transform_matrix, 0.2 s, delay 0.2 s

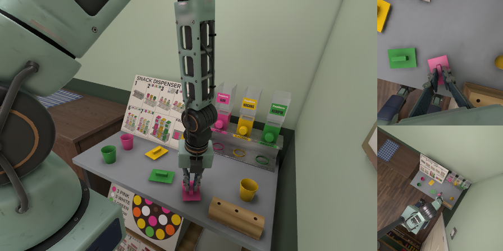R 387 -98 35, 15 8 -99, 49 -87 0, 13. Base. Camera -32 -270 506, 80 37 -48, 45 -89 5
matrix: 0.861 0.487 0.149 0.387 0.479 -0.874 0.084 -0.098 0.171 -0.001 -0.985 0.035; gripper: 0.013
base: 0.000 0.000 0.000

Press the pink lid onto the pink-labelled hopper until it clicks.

matrix: 0.861 0.487 0.149 0.388 0.479 -0.874 0.084 -0.098 0.171 -0.001 -0.985 0.045; gripper: 0.000
